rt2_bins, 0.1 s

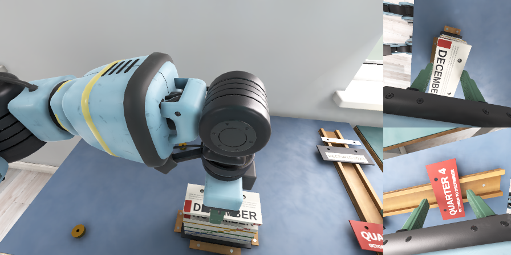R 344 -434 810, 1 0 -100, -99 14 -1, 77. L 376 -47 897, 0 0 -100, 99 -15 0, 56. Base. Head 0 44. Camera 221 0 1234, 72 0 -69, 0 -100 0

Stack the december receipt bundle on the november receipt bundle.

0 128 128 124 128 129 128 76 128 128 124 128 128 128 141 128 128 128 128 128
